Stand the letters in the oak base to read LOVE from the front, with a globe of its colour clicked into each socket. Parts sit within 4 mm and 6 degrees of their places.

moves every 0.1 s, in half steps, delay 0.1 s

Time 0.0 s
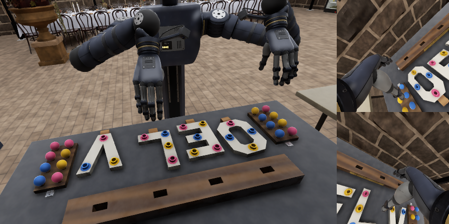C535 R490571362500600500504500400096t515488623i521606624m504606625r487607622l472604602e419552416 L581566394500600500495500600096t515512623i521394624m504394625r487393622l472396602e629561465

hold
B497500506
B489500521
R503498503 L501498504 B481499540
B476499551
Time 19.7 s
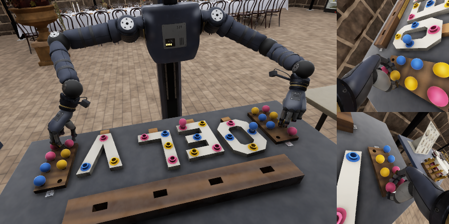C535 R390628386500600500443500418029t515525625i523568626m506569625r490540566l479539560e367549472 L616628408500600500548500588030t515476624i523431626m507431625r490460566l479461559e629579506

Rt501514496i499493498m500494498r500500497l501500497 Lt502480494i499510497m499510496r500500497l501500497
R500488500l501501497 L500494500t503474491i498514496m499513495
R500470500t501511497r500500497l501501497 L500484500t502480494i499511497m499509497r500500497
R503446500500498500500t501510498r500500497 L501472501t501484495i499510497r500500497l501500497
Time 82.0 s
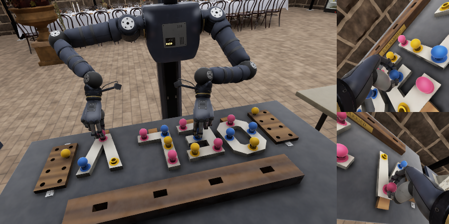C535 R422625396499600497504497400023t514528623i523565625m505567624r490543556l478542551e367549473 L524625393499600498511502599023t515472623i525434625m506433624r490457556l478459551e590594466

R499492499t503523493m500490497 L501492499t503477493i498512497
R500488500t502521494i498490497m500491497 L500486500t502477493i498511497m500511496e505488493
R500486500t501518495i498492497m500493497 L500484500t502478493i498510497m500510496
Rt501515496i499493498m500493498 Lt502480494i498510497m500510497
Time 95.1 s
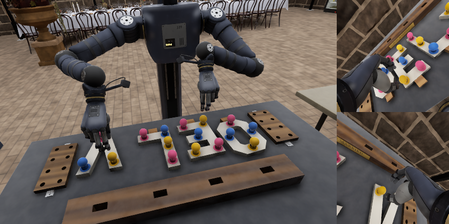C535 R443608363499600500511500401040t515519624i524574625m507574626r490540566l479539559e384563446 L531607415500600500495500600040t515481624i524426626m506426625r490460566l479461559e599591469

Lt500527500i497473499m498474501r497474550l499490538
Lt500524497i498481498m498474499r496445550l495459547
Li499488497m499482498r498436529l491439530
Lr500463507l494448506
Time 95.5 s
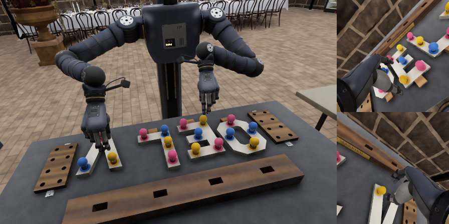C535 R443608363499600500511500401040t515519624i524574625m507574626r490540566l479539559e384563446 L531607415500600500495500600091t515506625i521399626m505402627r488438616l478452598e599591469

Lr501482498l499474494
Lr500493498l500489495
R500498500 L506500497500504500500t500488501i500511501m500507500r500503499l500507503
L519500494500512500500t500482502i500516501m500512500r500510499l499512504
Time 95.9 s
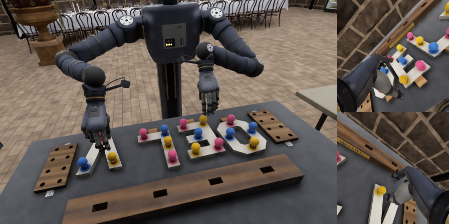C535 R443608363499600500511500401040t515519624i524574625m507574626r490540566l479539559e384563446 L531607415500600500495500600096t515512623i521394624m504394625r487396622l473402606e599591469

L532500490500520500500t500483501i500515501m500512500r500511500l500511504
L542502489500530500500t500487500i500512500m500512500r500511500l500504501
L546502488500534500500t500495500i500506500m500512500r500511500l500502500e556472538
L547502486500536500500t500496500i500505500m500506500r500505500
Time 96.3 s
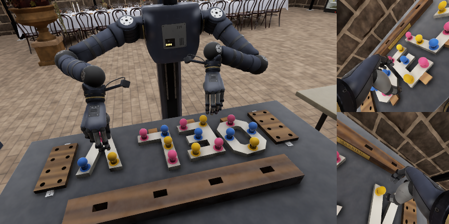C535 R442607363499600500511500401040t515519624i524574625m507574626r490540566l479539559e384563446 L536607413500600500507500600072t515495624i521411625m504406625r487406622l472413609e606589474

L547500486500536500500m500505500r500505500
L549502488500536500500t500495500i500503500m499500500
L549502488500536500500t500499500i500501500m500502500r500502500
L549502485500536500500m500502500r500501500
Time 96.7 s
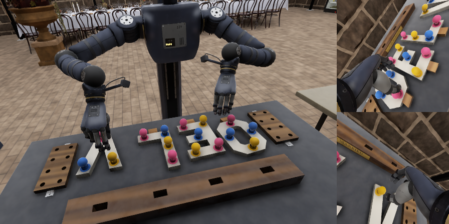C535 R443607363499600500511500401040t515519624i524574625m507574626r490540566l479539559e384563446 L548608410500600500537499593058t515489624i521417625m504415625r488416622l472415609e617582481

L549502485500536500500
L547502486500536500500
L547500486500534500500
L547500486500534500500
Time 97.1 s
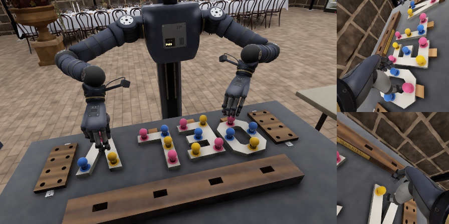C535 R443607363499600500511500401040t515519624i524574625m507574626r490540566l479539559e384563446 L559609407500600501561499579056t515489624i521418625m504417625r488417622l472415609e622578486

L549502488500536500500
L549504488500536500500
L547504486500536500500
L546506485500536500500
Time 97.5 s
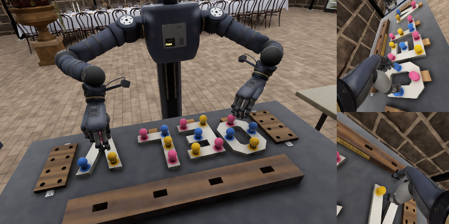C535 R443607363499600500511500401040t515519624i524574625m507574626r490540566l479539559e384563446 L569609404500600501580500561056t515489624i521418625m504417625r488417622l472415609e623575486

L544510486500536500500
L539516489499532499500
L530520491499524499500
L517528495500514500500
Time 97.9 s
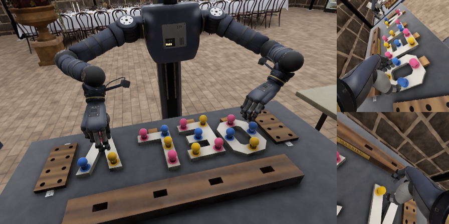C535 R443607363499600500511500401040t515519624i524574625m507574626r490540566l479539559e384563446 L578610401500600501592500540056t515489624i521418625m504417625r488417622l472415609e621575481

L509528498500506500500
L503520500
L501510501
hold
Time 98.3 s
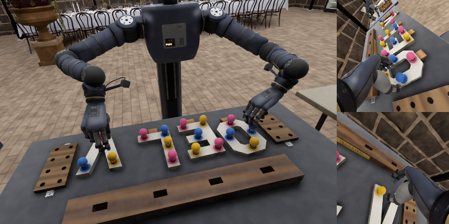C535 R443607363499600500511500401040t515519624i524574625m507574626r490540566l479539559e384563446 L581616400500600500595500531056t515489624i521418625m504417625r488417622l472415609e620576480

L500500500
hold
hold
L500526500500502500500
L500552500
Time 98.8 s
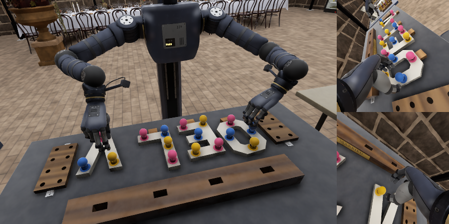C535 R443607363499600500511500401040t515519624i524574625m507574626r490540566l479539559e384563446 L581617400500600500595500531056t515489624i521418625m504417625r488417622l472415609e620577480

L499566501
L500566500499500499500
L499552501
L500534500t500496500i500504500m500504500r500504500l500503500
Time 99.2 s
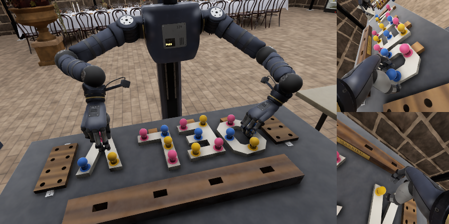C535 R443607363499600500511500401040t515519624i524574625m507574626r490540566l479539559e384563446 L581631400500600500595500531056t515489624i521418625m504417625r488417622l472415609e617581481

L501520501t501494500i500503500m500502500l500504500
L500510500t502479497i499511499m500505499r500504500
L500504500t500496500i500503500m500501500
Lt499504500i500499500m500502500
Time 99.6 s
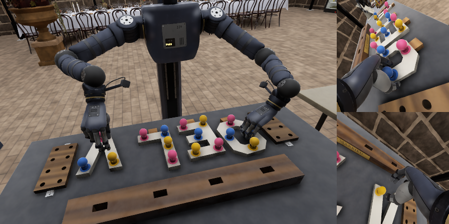C535 R443607363499600500511500401040t515519624i524574625m507574626r490540566l479539559e384563446 L581635400501600500595499531042t516479624i521424625m504421625r488421622l472419610e616583481

hold
Lt500502500i500501500m500508500r500508500l500507500
Lt500501500i500501500m500512500r500512500l500511500
Li500501500m500512500r500512500l500510500
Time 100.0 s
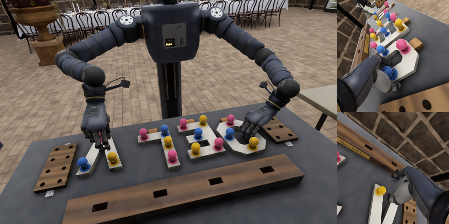C535 R443607363499600500511500401040t515519624i524574625m507574626r490540566l479539559e384563446 L581635400500600500595500531047t515484624i521422625m504423625r488423622l472420610e616584481

Lt501483498i500508499m500502499r500503499l500501500
Lt503462489i499518496m500503497r500497499
Lt505448479i499525493m500507496
Lt505454481m500511496r501508498
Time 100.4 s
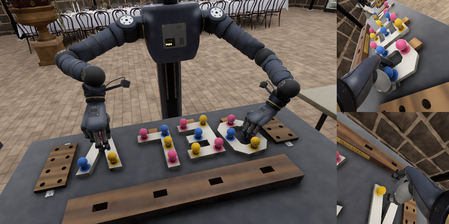C535 R443607363499600500511500401040t515519624i524574625m507574626r490540566l479539559e384563446 L582635400501600500595499530038t515480624i521426625m504426625r487426622l472427610e616584481

Lt505455480i500528492m500517495r501509498l500503500
Lt505455480m501518495
Lr500509498
Lt504454479
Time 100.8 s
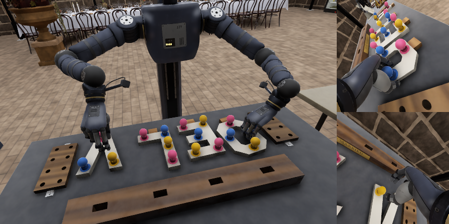C535 R443607363499600500511500401040t515519624i524574625m507574626r490540566l479539559e384563446 L581635400500600500595500530037t516479624i521426625m504427625r488427622l472429610e616584481

L500488500
L500466500e513482499
L500436500
L500410500494500500500
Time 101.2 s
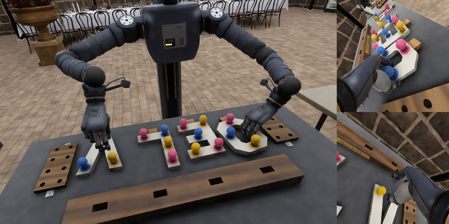C535 R443608363499600500511500401040t515519624i524574625m507574626r490540566l479539559e384563446 L581631400501600500595499531037t517479624i522426625m505427626r487428622l472429610e617582481

L499400501486500499500
L500408506475502496500
L498420507468504492500
L498428507465502491500
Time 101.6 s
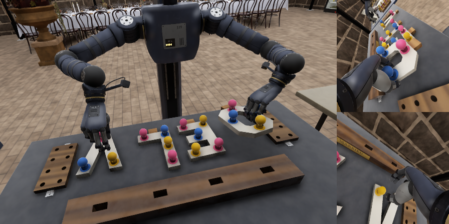C535 R443607363499600500511500401040t515519624i524574625m507574626r490540566l479539559e384563446 L581611400504599486596500529037t517479624i522426625m505427626r487428622l472429610e623576484

L494430503465502494500t502454479m500516494r501508498l501501500
L489430497466504493500
L478436488465504491500
L468444480465502491500
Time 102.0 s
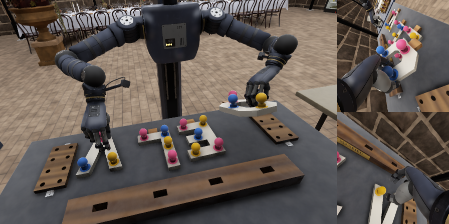C535 R443607363499600500511500401040t515519624i524574625m507574626r490540566l479539559e384563446 L580596398510591460596501527037t516479624i522426625m504427625r488428621l473429610e627572491

L459456473465502491500e497498494
L453468464465502491500l500502499
L448480461465502491500
L447490459465502491500
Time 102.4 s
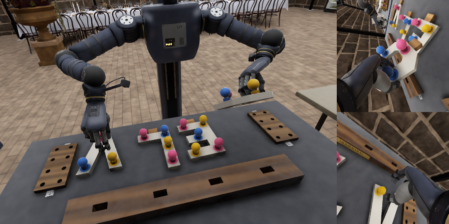C535 R443607363499600500511500401040t515519624i524574625m507574626r490540566l479539559e384563446 L571587391515577438597501525037t516479624i522427625m504427625r488427621l473430609e626572489

L445494458465504491500
L445496458464504490500
L447494459464502490500
L447494459465502491500
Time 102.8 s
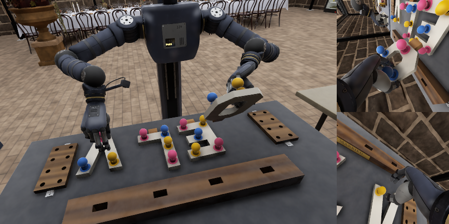C535 R443607363499600500511500401040t515519624i524574625m507574626r490540566l479539559e384563446 L559585380519556419597500523037t516479624i522427625m504427625r488427622l473431609e621578483

L447496457465502491500
L450500454465500489500
L455502449465500489500t502453479l499501500
L461504443464502490500
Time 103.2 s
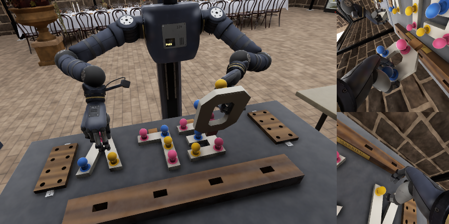C535 R443607363499600500511500401040t515519624i524574625m507574626r490540566l479539559e384563446 L547584370522531408597498523037t516479624i522427625m504427625r488427622l473431609e611587478

L472508436464502490500
L483516431466500490500
L499522428473500492500
L510528425483500496500
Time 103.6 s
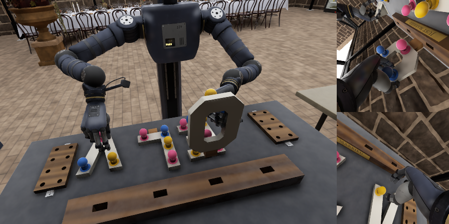C535 R443607363499600500511500401040t515519624i524574625m507574626r490540566l479539559e384563446 L542585355523505403597496522037t515479624i522427625m504427625r488427622l473431609e599595473

L517524433
L513520450497500500500
L510514469
L505510487l499500501
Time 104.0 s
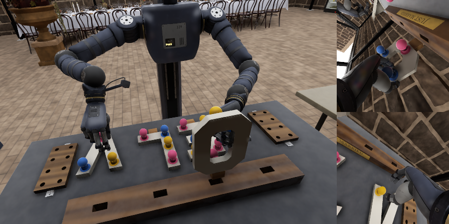C535 R443608363499600500511500401040t515519624i524574625m507574626r490540566l479539559e384563446 L544591342522499403597496522037t515479624i522427625m504427625r488427622l473431609e593592466

L503504497
hold
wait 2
L501498501500500503500
hold
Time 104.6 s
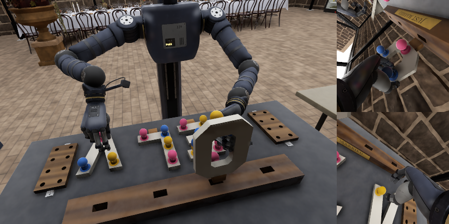C535 R443608363499600500511500401040t515519624i524574625m507574626r490540566l479539559e384563446 L544592341522499403597496523037t515479624i522427625m504427625r488427622l473430610e592591464

L500502503500500506500
L500506506498498507500
L500508506
L498508504
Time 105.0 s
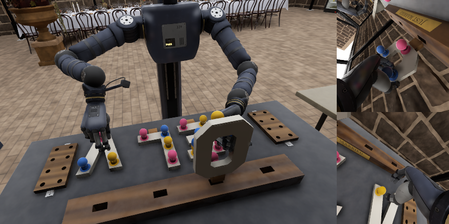C535 R443608363499600500511500401040t515519624i524574625m507574626r490540566l479539559e384563446 L545593341523500403597499523037t515479624i522427625m504427625r488427622l473430610e591593465

L499510501
L500514500
L500512500
L499508501
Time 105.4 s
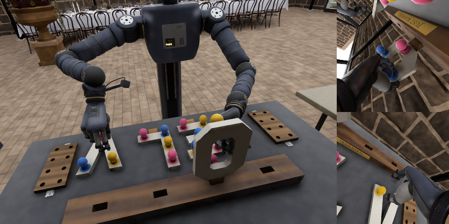C535 R443607363499600500511500401040t515519624i524574625m507574626r490540566l479539559e384563446 L544596342523499403597499523037t515479624i522427625m504427625r488427622l473430610e590595466

L501506501
hold
L501498501
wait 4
L501496501t504453478i498527490r501508499l498500500
hold
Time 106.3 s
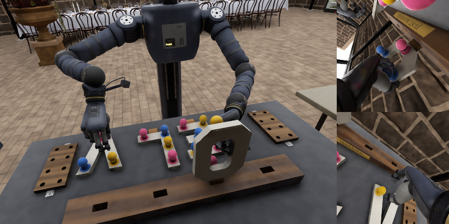C535 R443608363499600500511500401040t515519624i524574625m507574626r490540566l479539559e384563446 L544597342523499403597499523037t515479624i522427625m504427625r488427622l473430610e589596467

L500496503
hold
hold
L499508501t503459483i500523493m501512496l499499500
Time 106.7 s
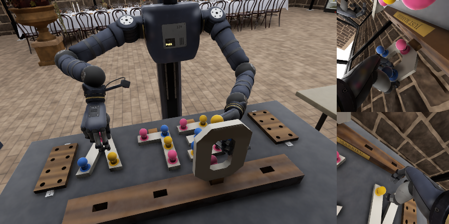C535 R443607363499600500511500401040t515519624i524574625m507574626r490540566l479539559e384563446 L545597342523499403597499523037t515479624i520427625m504427625r488427622l472430610e589596467

L499518501t502466488i500519495m501510497r500507499
L501522501t500474493i500514497m501508498r500506499
L501520501t500482496i500510498m500505499r500504499
L501518501t500494499i500503499m500502499r500501500l500501500
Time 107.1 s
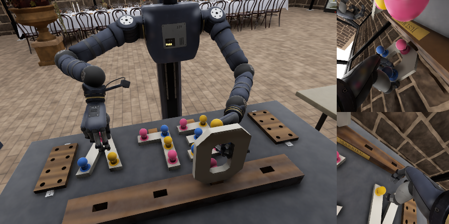C535 R443607363499600500511500401040t515519624i524574625m507574626r490540566l479539559e384563446 L545601342523499403597499523038t515480624i520427625m505427626r488427622l471430610e588597467

L500512500t500500499i500499500m500499500r500499500l500499500
L499504501t500501500i500498500m500498500r500497500l500498500
Lt500502500i500497500m500497500r501496500l500496500
L501500501t500503500i499496500m500496500r501496500l500495500
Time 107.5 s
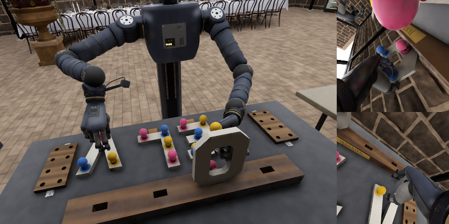C535 R442607363499600500511500401040t515519624i524574625m507574626r490540566l479539559e384563446 L544603342523499403597500523043t515482624i521424625m505424626r487425622l472428610e587598467

R501500501 L503498500t500510500i500489500m500489500r500491499l501488500
Lt500508500i500491500m500492499r499493499l501490500
Lt500505500i501496500m500496499r499496500l501493499
Li501502500m500502500l500497499
